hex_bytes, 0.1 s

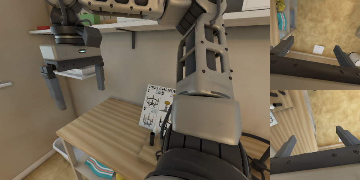R -134 124 255, 0 100 0, -47 0 -88, 110. L -347 59 17, 0 100 0, -47 0 -88, 110. Base. Head -62 24. Camera 1386, 0 41 91, 100 0 0

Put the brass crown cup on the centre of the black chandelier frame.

800800800800800800000800800800800800800000686800801800800
